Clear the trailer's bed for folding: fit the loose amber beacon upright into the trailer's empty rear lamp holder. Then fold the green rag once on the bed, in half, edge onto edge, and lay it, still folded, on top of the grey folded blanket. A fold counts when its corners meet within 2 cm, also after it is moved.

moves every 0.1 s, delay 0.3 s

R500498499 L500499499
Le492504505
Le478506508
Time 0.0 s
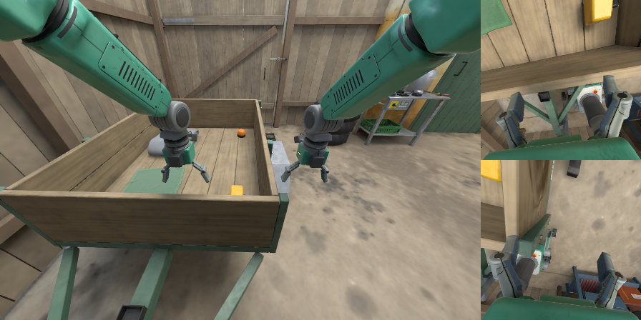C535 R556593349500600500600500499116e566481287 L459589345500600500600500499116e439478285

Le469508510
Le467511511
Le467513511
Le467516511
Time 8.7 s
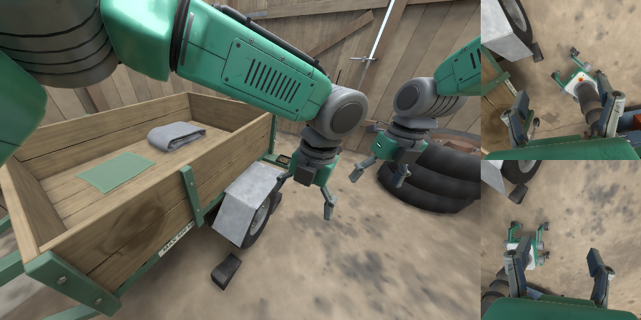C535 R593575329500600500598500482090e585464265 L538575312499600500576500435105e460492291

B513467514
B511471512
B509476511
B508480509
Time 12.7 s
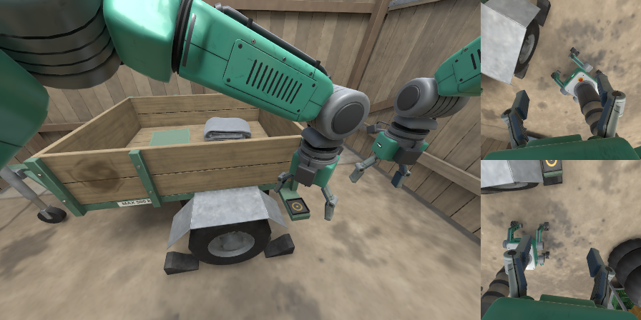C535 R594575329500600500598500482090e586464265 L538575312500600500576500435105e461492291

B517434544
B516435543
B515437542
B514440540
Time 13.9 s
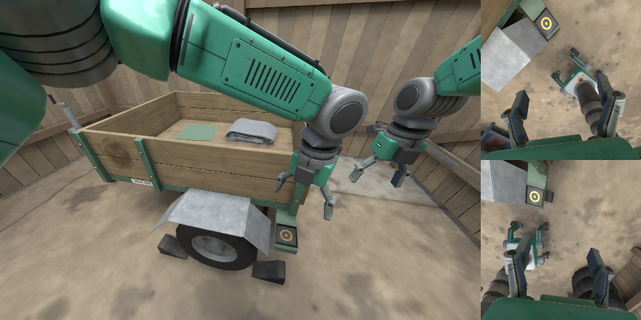C535 R593575329500600500598500482090e585464265 L538575312499600500576500435105e460492291

B506472518
B505476516
B504481513
B503486509
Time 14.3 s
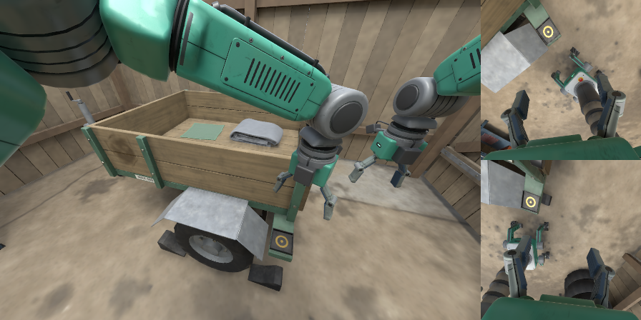C535 R593575329500600500598500482090e585464265 L538575312499600500576500435105e459492291

B502490506
B501494504
B500497503
B499495504
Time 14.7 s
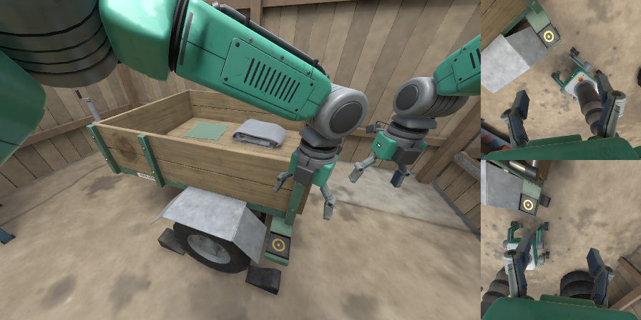C535 R593575329500600500598500482090e584464265 L537575312499600500576500435105e459492291

B498489509
B497481515
B495474520
B494468525
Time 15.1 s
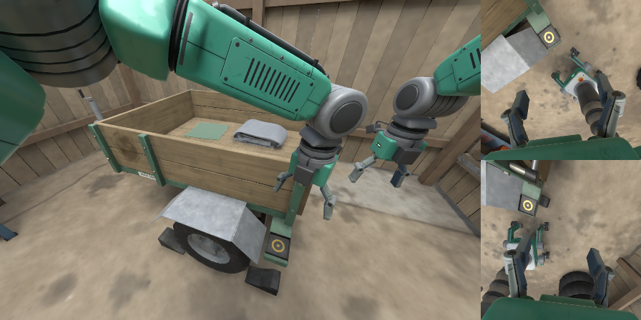C535 R593575329500600500598500482090e585464265 L538575312500600500576500435105e460492291

B493463530
B493457534
B492452538
B492447543
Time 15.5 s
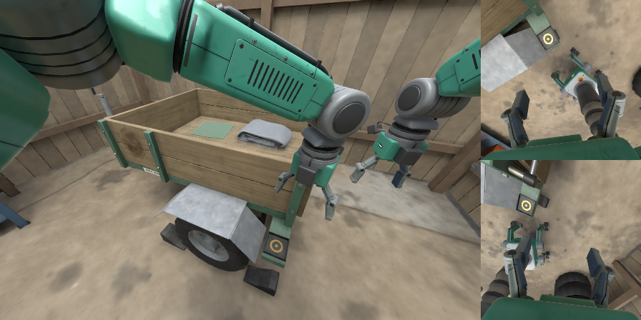C535 R594575329500600500598500482090e588464265 L539575312500600500576500435105e463492291

B491443546
B490439549
B490436552
B490433554
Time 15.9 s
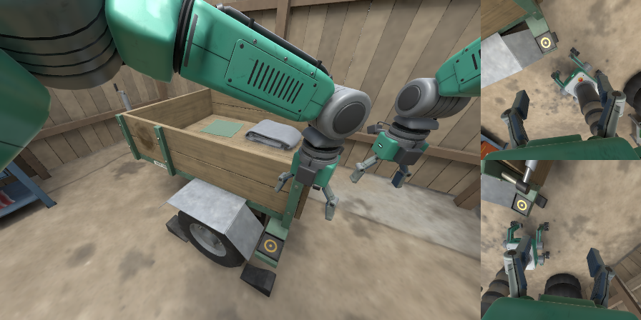C535 R594575329500600500598500482090e587464266 L539575312500600500576500435105e462492291

B490430556
B490428557
B489427558
B489427559
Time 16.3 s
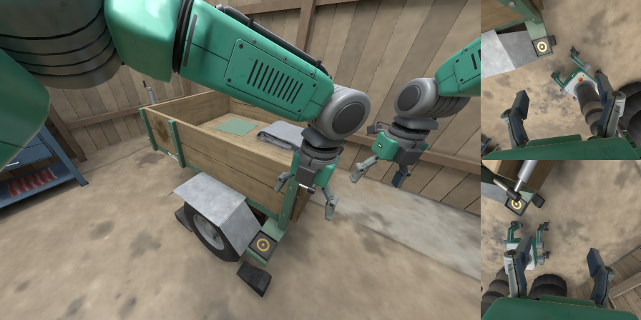C535 R594575329500600500598500482090e587464266 L539575312500600500576500435105e462492291

B489427559
B490428557
B490430556
B490432555
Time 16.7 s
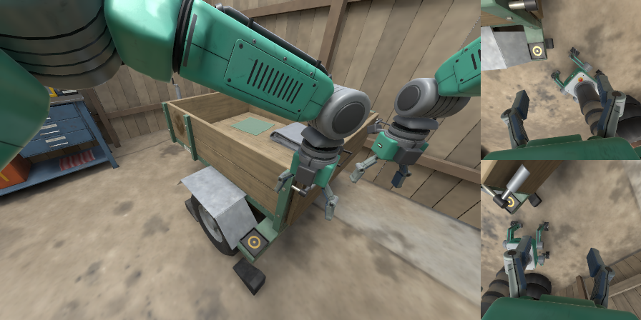C535 R594575329500600500598500482090e586464266 L539575312500600500576500435105e462492291

B490434553
B490436551
B491440548
B491445544
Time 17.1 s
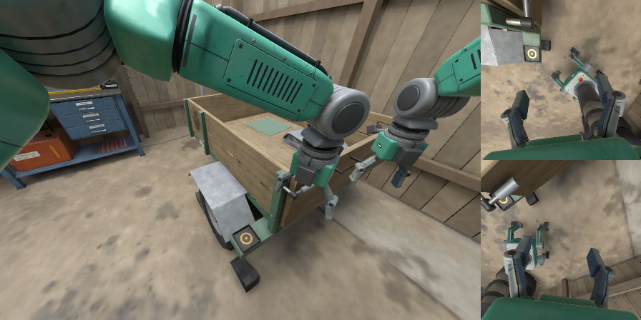C535 R593575329500600500598500482090e586464266 L538575312499600500576500435105e461492291

B492450541
B493455537
B493460532
B494466527
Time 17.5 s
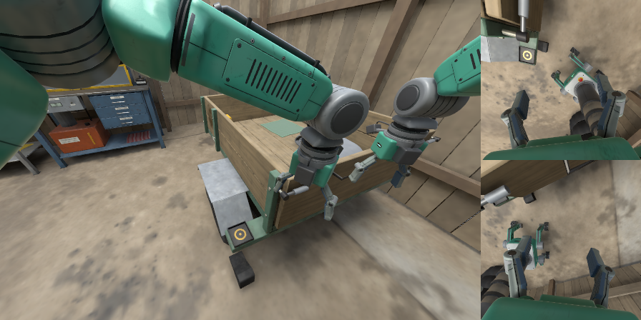C535 R593575329500600500598500482090e585464266 L538575312499600500576500435105e460492291

B495472523
B496478518
B497484512
B498491507
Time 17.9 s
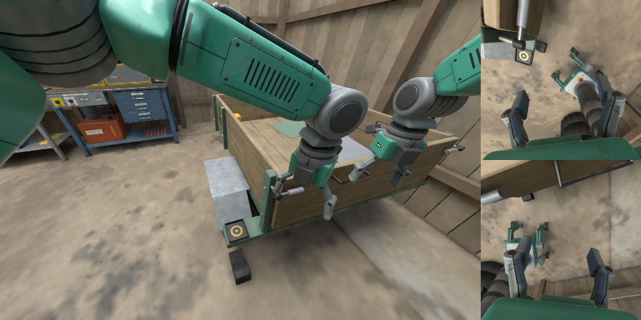C535 R593575329500600500598500482090e584464265 L537575312499600500576500435105e459492291

hold
hold
hold
hold
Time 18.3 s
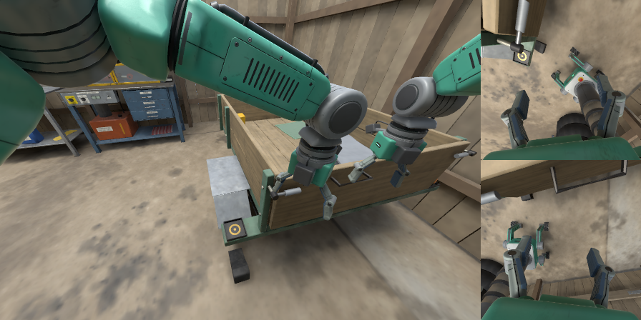C535 R592575329500600500598500482090e584464265 L537575312499600500576500435105e459492291

hold
hold
hold
hold
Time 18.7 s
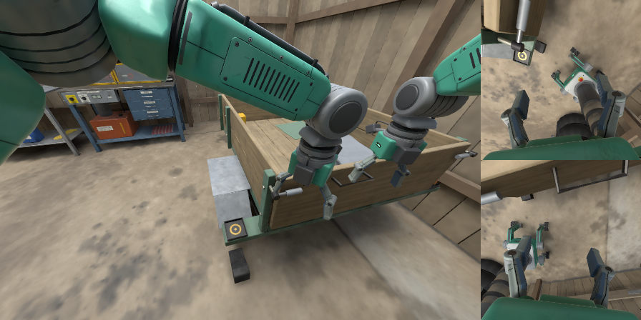C535 R593575329500600500598500482090e585464265 L538575312500600500576500435105e460492291

hold
hold
B500499501
B501496504
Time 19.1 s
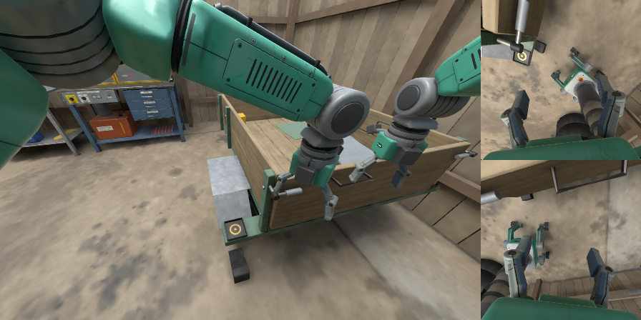C535 R593575329500600500598500482090e586464265 L538575312499600500576500435105e461492291

B502490509
B503483515
B504476520
B506471525
B507466530
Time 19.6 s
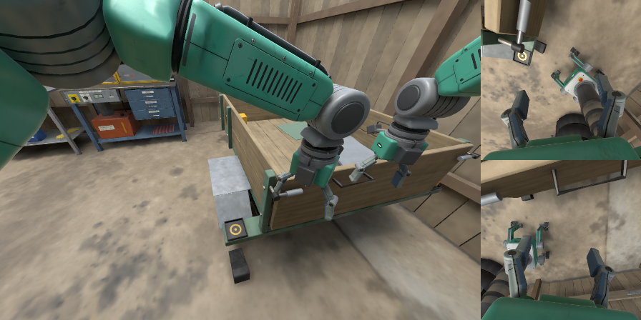C535 R594575329500600500598500482090e587464265 L539575312500600500576500435105e462492291

B509461535
B510455540
B511451544
B512447548
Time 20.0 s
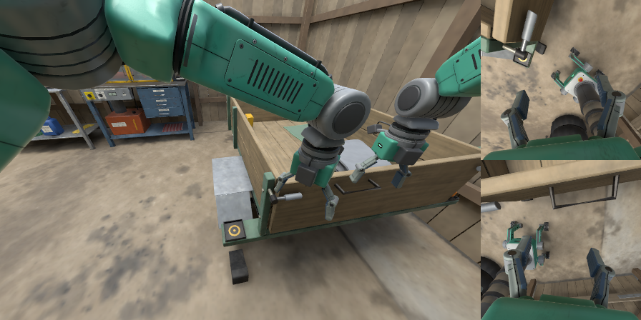C535 R594575329500600500598500482090e587464266 L539575312500600500576500435105e462492291

B513443552
B514439555
B515436558
B516433560
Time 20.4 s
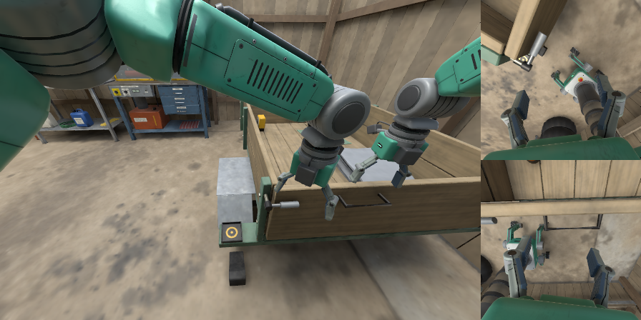C535 R594575329500600500598500482090e587464266 L539575312500600500576500435105e462492291

B516431562
B517429564
B518428564
B518428565
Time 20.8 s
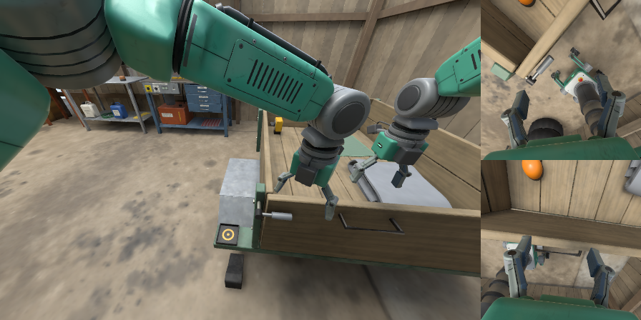C535 R594575329500600500598500482090e587464266 L539575312500600500576500435105e462492291

B517428565
B517428565
B517429564
B517431563
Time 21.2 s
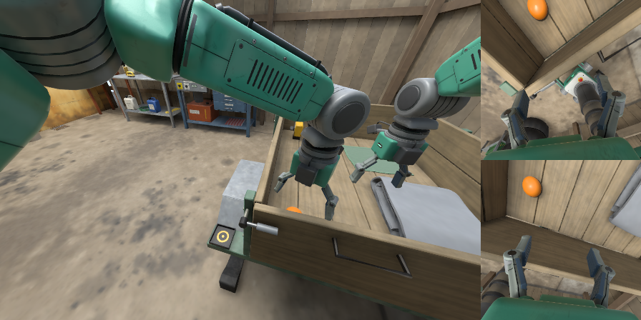C535 R594575329500600500598500482090e586464266 L539575312499600500576500435105e461492291

B516433561
B516435558
B515438555
B513441553
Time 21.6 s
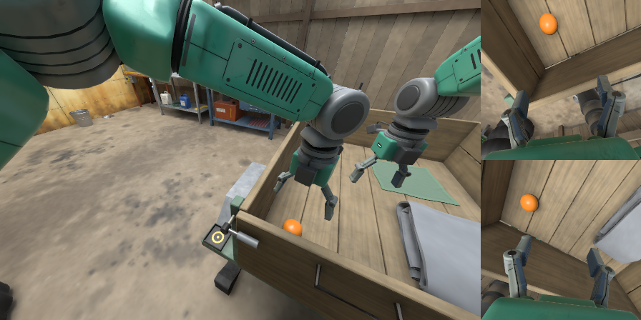C535 R593575329500600500598500482090e585464266 L538575312499600500576500435105e460492291

B512445550
B511449545
B510454541
B509459537
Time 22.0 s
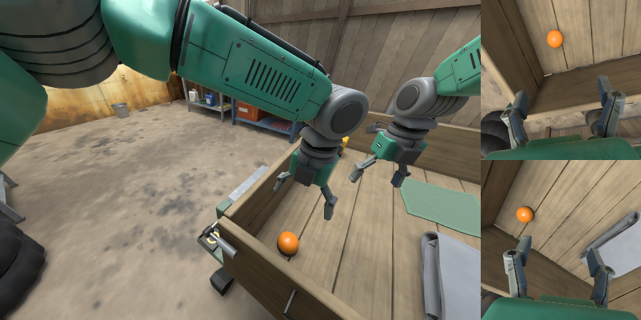C535 R593575329500600500598500482090e585464265 L538575312499600500576500435105e460492291

B508465532
B507470527
B505475522
B503481517
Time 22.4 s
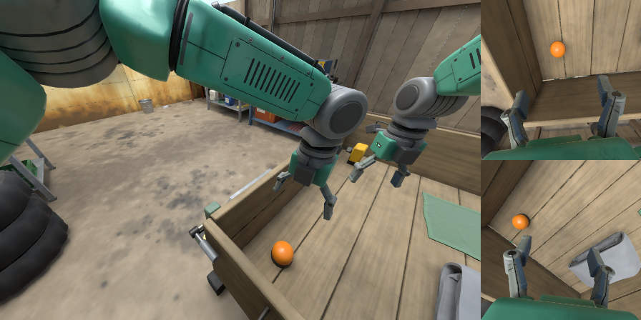C535 R593575329500600500598500482090e584464265 L537575312499600500576500435105e459492291

B502487511
B501494505
hold
hold
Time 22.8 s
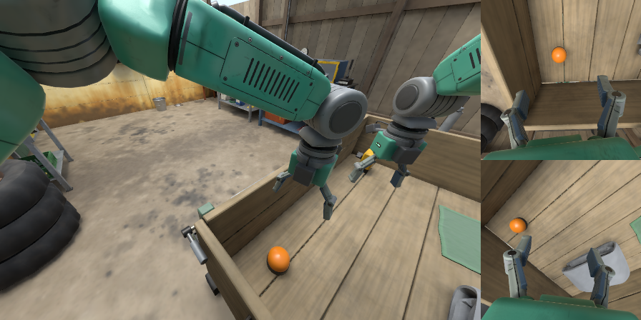C535 R592575329500600500598500482090e584464265 L537575312499600500576500435105e459492291

hold
hold
hold
L500509499
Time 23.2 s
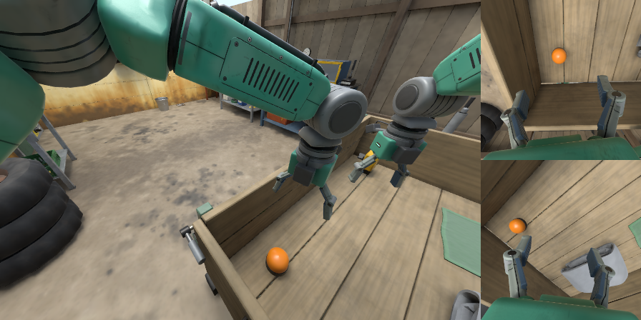C535 R592575329500600500598500482090e584464265 L537575312500600500576500435105e459492291

L499520499
L497531500
L497537500
L497543500e508523510
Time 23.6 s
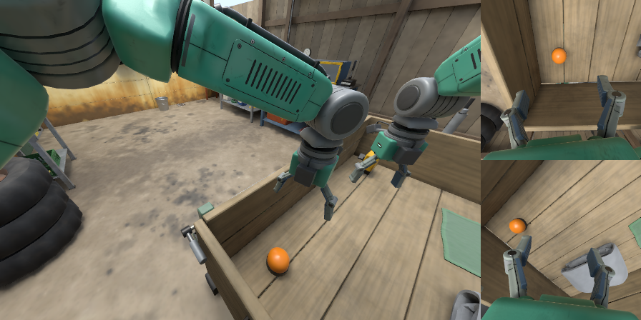C535 R593575329500600500598500482090e586464265 L538577312500600500576500435105e461493291

L497546500e509526511
L496548500e506532514
L496548500e500540518
L496548501e498546519
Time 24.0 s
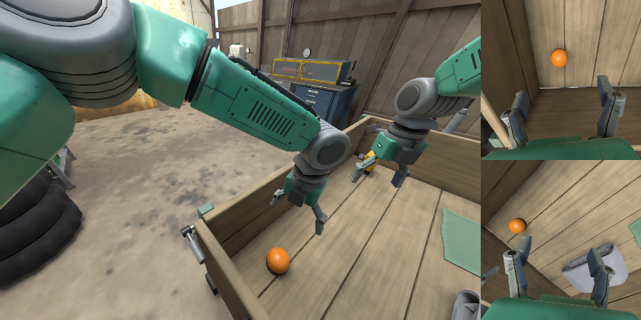C535 R593575329500600500598500482090e586464265 L537593312499600500576500435105e464499294

L497547501e498547516
L497546500e500543511
L497544499e499544509
L498538500e499539506
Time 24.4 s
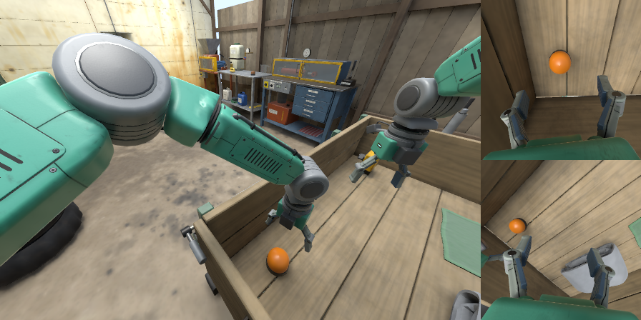C535 R593575329500600500598500482090e586464265 L536614313499600499576500435105e465515301

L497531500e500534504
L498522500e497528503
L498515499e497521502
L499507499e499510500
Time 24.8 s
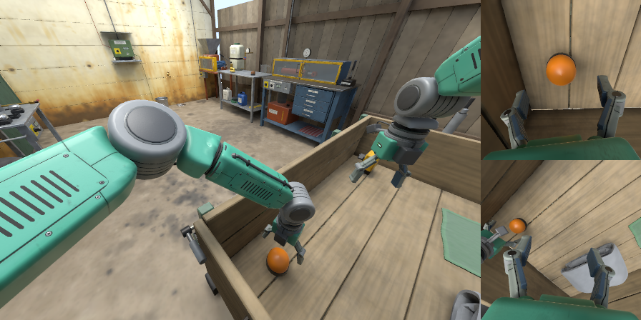C535 R593575329500600500598500482090e586464265 L535634313499600499576500435105e464533305

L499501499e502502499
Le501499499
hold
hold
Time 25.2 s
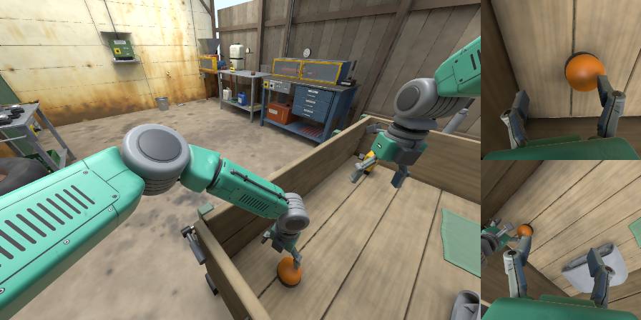C535 R593575329500600500598500482090e586464265 L535641313500600500576500435105e464542306

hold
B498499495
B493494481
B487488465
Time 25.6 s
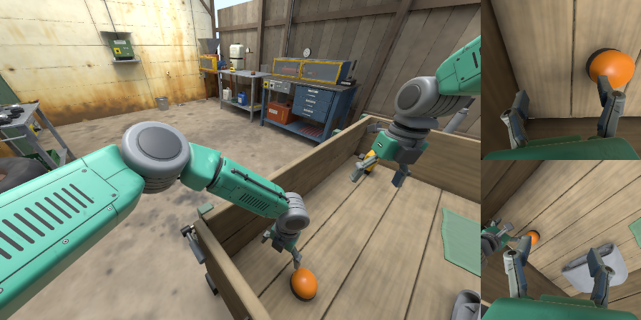C535 R593575329500600500598500482090e586464265 L535641313500600500576500435105e464540306

B484485458
B486487464
B492493480
R496498501
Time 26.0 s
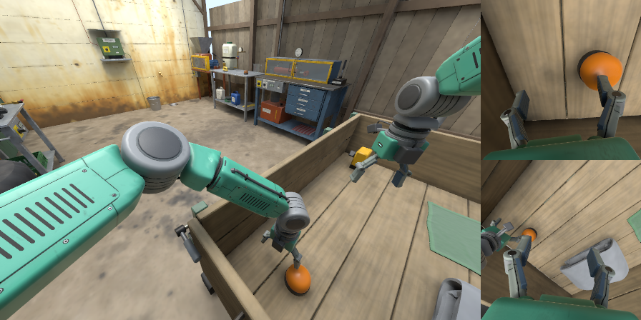C535 R594574329501600500598499482090e588464264 L536641313500600499576500435105e466540305

hold
hold
hold
hold
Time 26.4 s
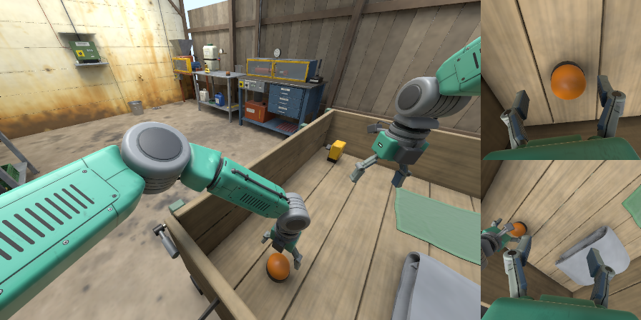C535 R593575329499600500598501482090e584464265 L534641313499600500576501435105e462540306

hold
hold
hold
hold
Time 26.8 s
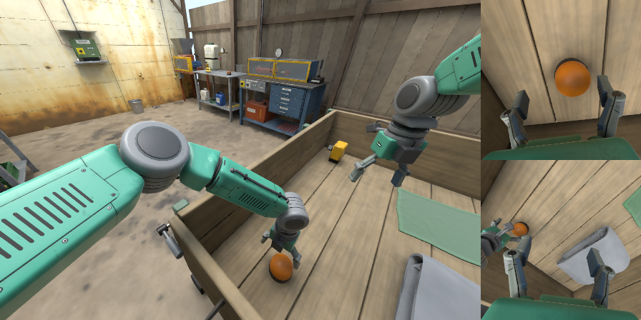C535 R593574329500600500598500482090e586464265 L535641313500600500576500435105e464540306

L500501491
L501505483e501508500
L501513484e499519500
L500520491e500523499
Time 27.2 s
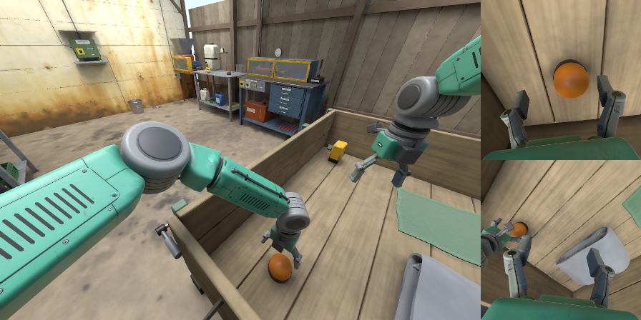C535 R593575329500600500598500482090e586464265 L535641313499600500576500435105e464540306

L500523496e500527498
L500522498e497530498
L499519499
L499512499501500499500
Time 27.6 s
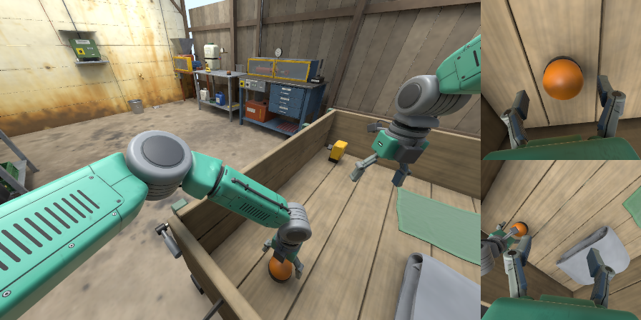C535 R593574329500600500598500482090e586464265 L536646308499600500576500435105e464546306

L499505499
L499501499
hold
hold
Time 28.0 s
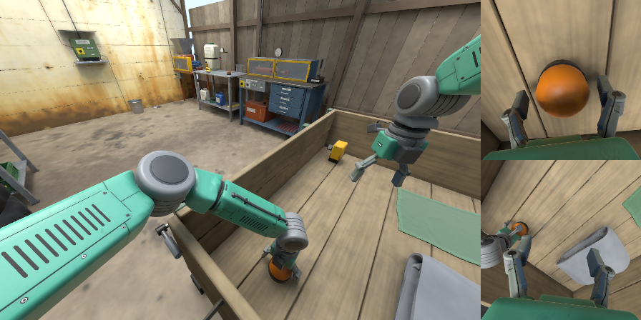C535 R593574329500600500598500482090e586464265 L536655307500600500576500435105e464555305

hold
hold
hold
L500498500
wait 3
L500499499500500500463
